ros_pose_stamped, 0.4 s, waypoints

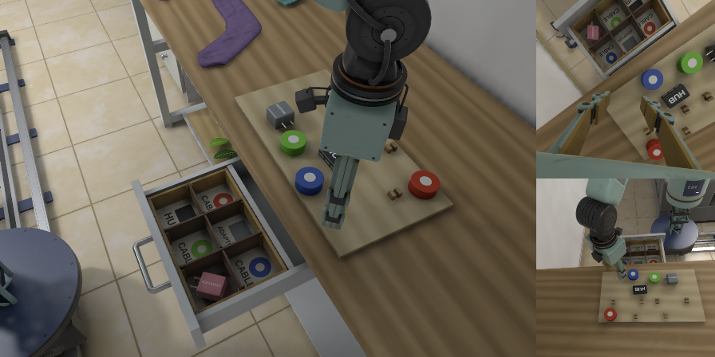R 796 -539 188, -2 0 -100, 69 72 -1, 75. Base. Camera 495 -850 755, 30 55 -78, 88 -47 0
pose: {position: {x: 0.7961, y: -0.5385, z: 0.1882}, orientation: {x: -0.375, y: -0.927, z: 0.001, w: 0.008}}
gripper: {position: 0.0754}
base: {forward: 0.0000, left: 0.0000, turn_left: 0.000}

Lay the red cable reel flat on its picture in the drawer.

pose: {position: {x: 0.9516, y: -0.5571, z: 0.1962}, orientation: {x: -0.383, y: -0.924, z: -0.001, w: -0.003}}
base: {forward: 0.0000, left: -0.0001, turn_left: 0.000}
